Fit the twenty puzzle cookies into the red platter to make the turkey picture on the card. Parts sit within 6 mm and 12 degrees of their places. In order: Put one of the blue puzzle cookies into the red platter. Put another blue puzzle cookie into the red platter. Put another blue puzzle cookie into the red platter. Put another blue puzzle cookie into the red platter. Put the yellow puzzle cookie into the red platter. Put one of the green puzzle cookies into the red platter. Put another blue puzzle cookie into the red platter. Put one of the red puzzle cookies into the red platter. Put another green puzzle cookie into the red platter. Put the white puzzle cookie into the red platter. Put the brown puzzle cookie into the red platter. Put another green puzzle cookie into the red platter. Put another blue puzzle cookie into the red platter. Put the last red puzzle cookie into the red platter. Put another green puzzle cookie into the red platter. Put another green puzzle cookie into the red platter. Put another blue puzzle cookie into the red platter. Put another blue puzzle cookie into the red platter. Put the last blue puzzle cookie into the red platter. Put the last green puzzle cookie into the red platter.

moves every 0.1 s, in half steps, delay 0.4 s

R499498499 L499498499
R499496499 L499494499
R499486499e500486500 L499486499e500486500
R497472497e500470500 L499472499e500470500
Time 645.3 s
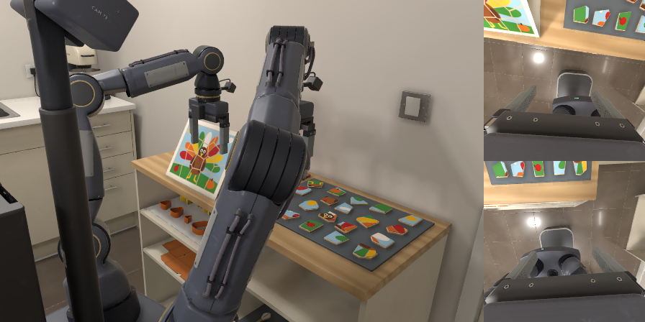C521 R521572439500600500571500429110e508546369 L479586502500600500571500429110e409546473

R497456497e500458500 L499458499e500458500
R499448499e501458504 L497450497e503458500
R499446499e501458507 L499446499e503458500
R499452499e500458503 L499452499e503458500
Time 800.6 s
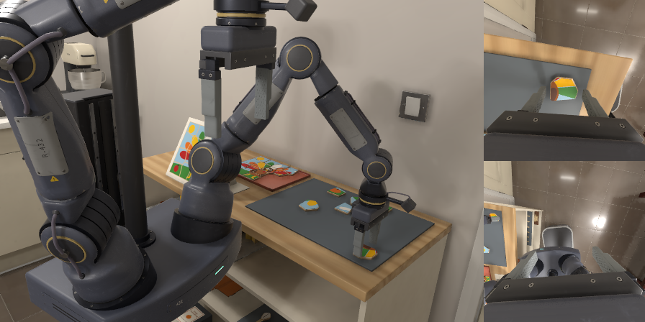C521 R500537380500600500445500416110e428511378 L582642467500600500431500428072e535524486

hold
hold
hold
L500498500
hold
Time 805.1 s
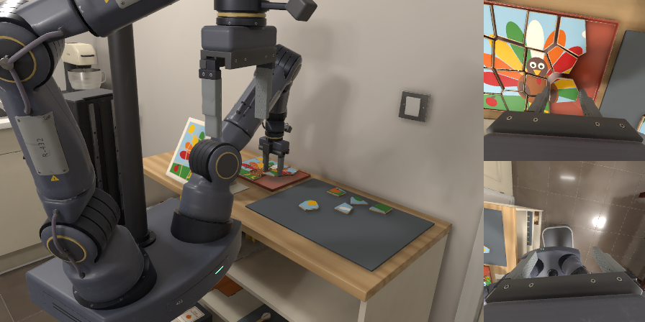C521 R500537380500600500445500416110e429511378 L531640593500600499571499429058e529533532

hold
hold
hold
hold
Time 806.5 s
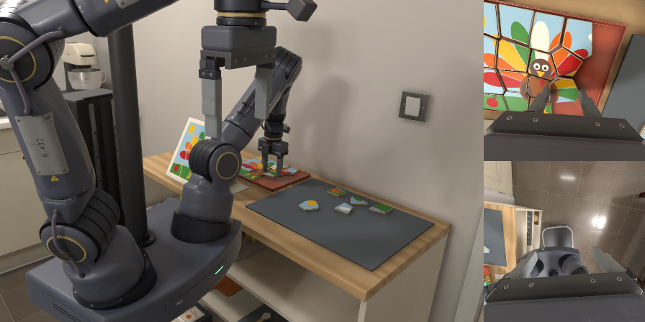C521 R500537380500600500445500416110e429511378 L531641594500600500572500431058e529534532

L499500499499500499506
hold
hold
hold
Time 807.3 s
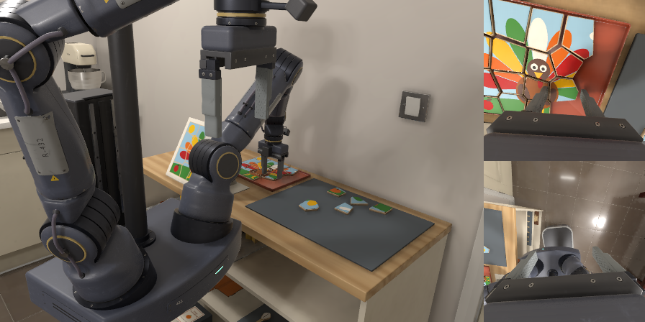C521 R500537380500600500445500416110e429511378 L531644594500600500573499431064e530535533

L499476499500500500496
L508474491
L522480483
L539482468500502500500e509486470
L556480457
L573482442500504500500
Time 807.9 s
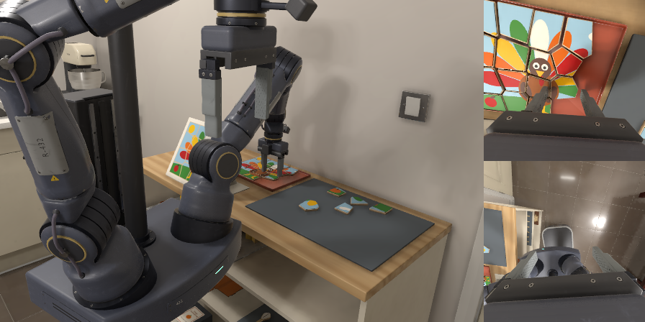C521 R500537380500600500445500416110e429511378 L531641594500600500573500431064e529534532

L583486435
L590492431500502500500
L592496431500502500500
L592498431500504500500
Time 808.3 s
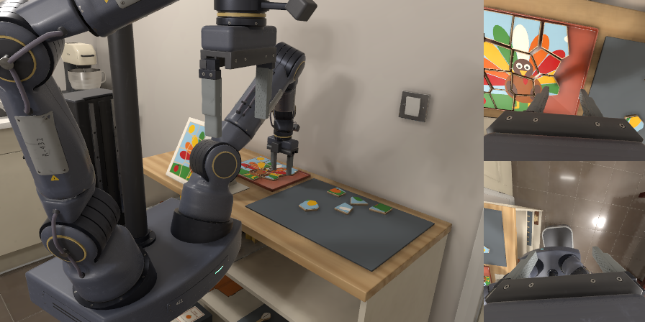C521 R500537380500600500445500416110e429511378 L541637586500600500572500431060e530531527

L592498431
L594498429500504500500
L591500429
L592500431500504497500
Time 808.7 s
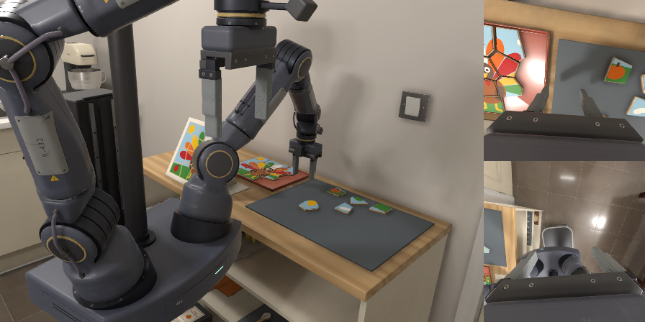C521 R500537380500600500445500416110e429511378 L560636572500600500571500429060e533528518

L591498432e535522461
L590496431500502500500
L594500429500504500500
L592506431
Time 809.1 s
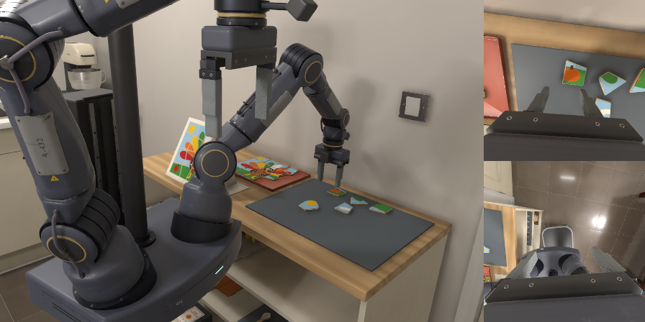C521 R500537380500600500445500416110e429511378 L580636558499600500569501428060e539530510

L585514435499502499500
L571518444499502499500
L557522455
L536518471
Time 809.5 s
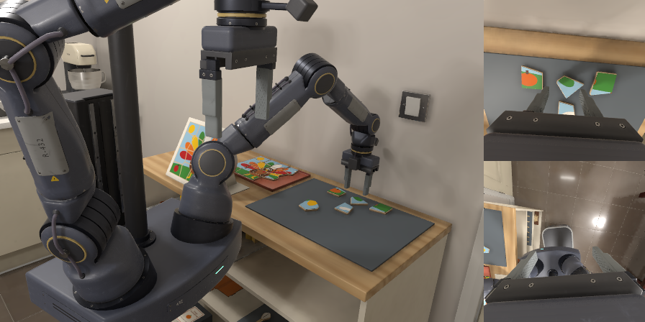C521 R500537380500600500445500416110e429511378 L599636543499600500567501426060e546536502

L521510484501502499500
L510502493
hold
L497498500
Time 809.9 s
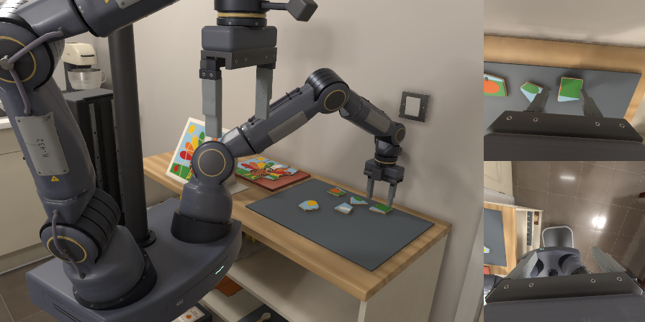C521 R500537380500600500445500416110e428511378 L614641532500600500566500425060e554545498

hold
hold
hold
hold
L496498501
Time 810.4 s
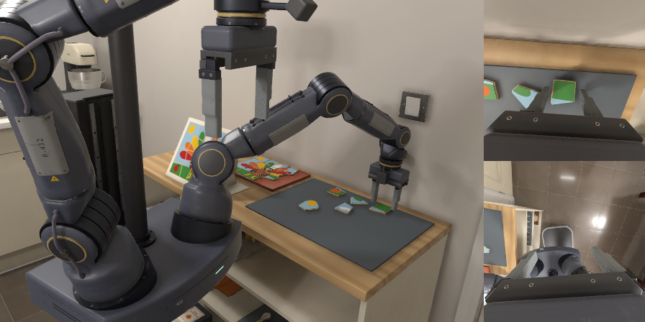C521 R500537380500600500445500416110e428511378 L616642531500600500566500425060e555547497

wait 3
L497506500
L497514500500498500485
L497514500
L499504499
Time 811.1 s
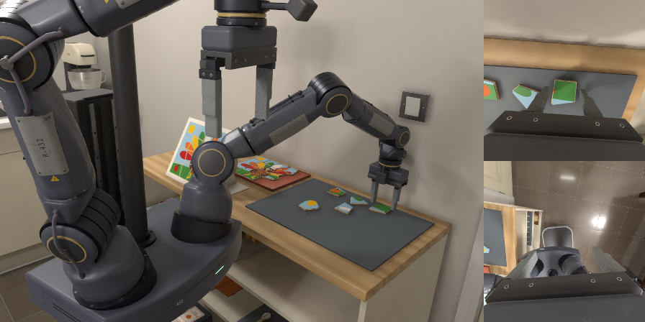C521 R500537380500600500445500416110e428511378 L616642531500600500566500425060e555547497

hold
hold
hold
hold
